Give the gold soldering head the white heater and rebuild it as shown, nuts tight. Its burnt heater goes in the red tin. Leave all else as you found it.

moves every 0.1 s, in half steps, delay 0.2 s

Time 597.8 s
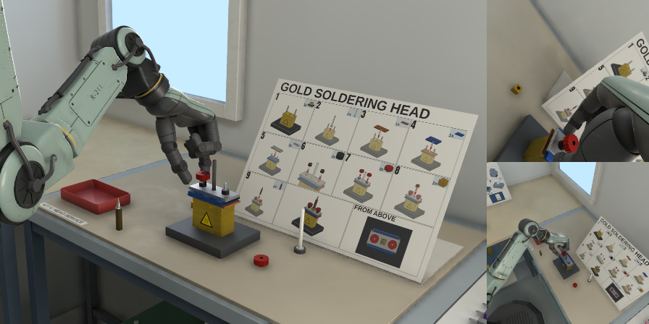C517 R479591517524595480564500576010t519537648i520580651m508552590r487548579e427562425

R537500489i499501501
R536500482i499503501
R536500482t495505499i499503501
R519500482t495509499
R496500483t497510499
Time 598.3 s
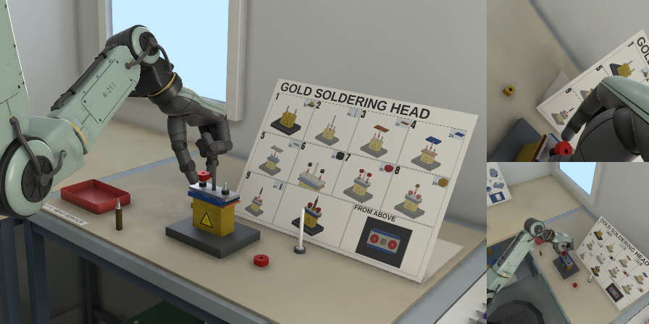C517 R487591517523595480565501576015t522529650i521575650m508552590r487548579e430562427

R489502489t500505499
R493500495t501500500
Rt501498500
hold
hold
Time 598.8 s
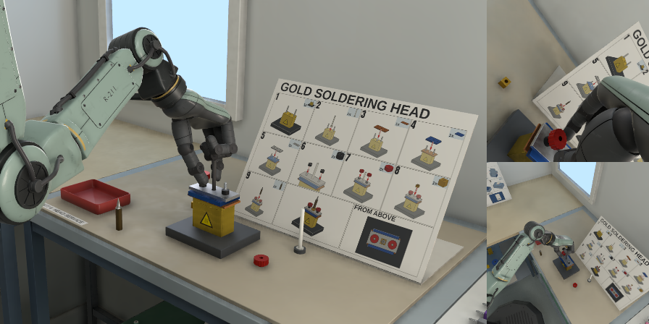C517 R488591514523595480565500576006t519538648i521575650m508552590r487548579e429562424

hold
R494500493
R487498490
R480500502
R471500518
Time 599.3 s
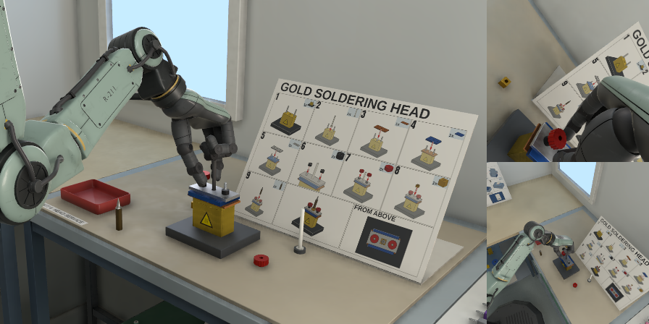C517 R487591514523595480565500576008t519537648i521576650m508552590r487548579e428562423

R458500517
R454502511i501492498
R486502518i501489498
R526500526i501492498
R540498513i500499500
